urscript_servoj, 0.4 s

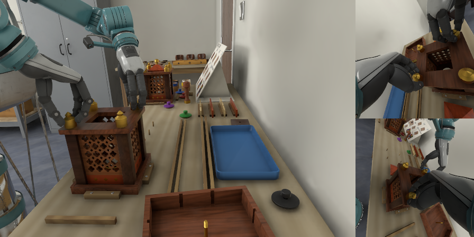R joints 34 37 -65 131 28 -73 30, 316 -51 999, -1 0 -100, 67 74 -1, 16, tips 14 31 124, 24 62 125, 5 62 124. L joints 54 37 -73 107 54 -56 11, 428 62 998, -1 0 -100, -56 83 1, 26, tips 15 -27 124, 24 -68 126, 6 -68 126. Torso joints 451. Base. Camera 590 -494 1153, -9 94 -34, 100 8 -5
servoj([0.5991, 0.6477, -1.1393, 2.2927, 0.4939, -1.2775, 0.5267]) # right
rq_move(212) # right
set_thumb([0.014, 0.031, 0.124]) # right
set_index([0.024, 0.062, 0.125]) # right
set_middle([0.005, 0.062, 0.124]) # right
servoj([0.9495, 0.6382, -1.2683, 1.8602, 0.9399, -0.9734, 0.1835]) # left
rq_move(185) # left
set_thumb([0.015, -0.027, 0.124]) # left
set_index([0.024, -0.068, 0.126]) # left
set_middle([0.006, -0.068, 0.126]) # left
set_torso([0.451])
set_base([0.000, 0.000, 0.0000])

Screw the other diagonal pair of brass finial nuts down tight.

servoj([0.5987, 0.6453, -1.1409, 2.2932, 0.4908, -1.2809, 0.5291]) # right
rq_move(253) # right
set_thumb([0.021, 0.050, 0.118]) # right
set_index([0.021, 0.050, 0.121]) # right
set_middle([0.005, 0.055, 0.121]) # right
servoj([0.9245, 0.6346, -1.2533, 1.8934, 0.8325, -1.0110, 0.3346]) # left
rq_move(184) # left
set_thumb([0.015, -0.026, 0.124]) # left
set_base([0.000, 0.000, -0.0001])
